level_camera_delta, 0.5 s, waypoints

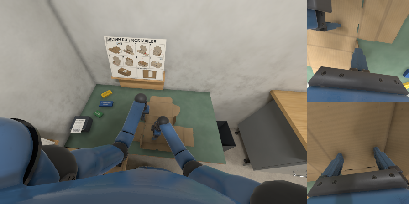R 5 897 328, -25 97 2, -8 0 -100, 85. L -76 798 430, 0 100 2, -100 0 9, 0. Base. Head 8 55. Camera 915, 0 82 57, 100 0 0

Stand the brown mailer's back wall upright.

R501508499500500500501 L507539585503500500500 B500500500 E500500
